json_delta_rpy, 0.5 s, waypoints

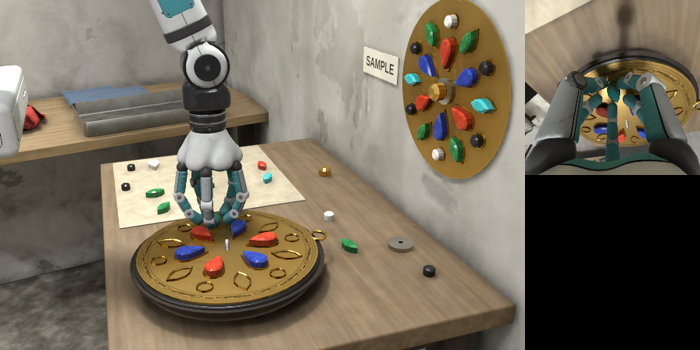R 444 -99 60, -2 -4 -100, 24 -97 4, 36, tips 0 -27 147, 25 -8 146, 15 21 147, -16 21 147, -24 -8 147. Base. Camera 258 -916 470, 30 88 -38, 94 -33 -3

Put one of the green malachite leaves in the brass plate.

{"arm": {"position": {"x": -19.3, "y": 53.4, "z": 29.9}, "rotation": {"roll": 0.8, "pitch": -0.3, "yaw": -2.1}, "thumb": {"thumb_x": 0.0, "thumb_y": 0.2, "thumb_z": 0.1}, "index": {"index_x": 0.9, "index_y": -0.5, "index_z": 0.5}, "middle": {"middle_x": 0.7, "middle_y": 0.6, "middle_z": 0.1}, "ring": {"ring_x": -0.1, "ring_y": -0.1, "ring_z": -0.1}, "little": {"little_x": -0.3, "little_y": -0.1, "little_z": 0.1}}, "base": {"forward": 0.0, "left": 0.2, "turn_left": 0.0}}
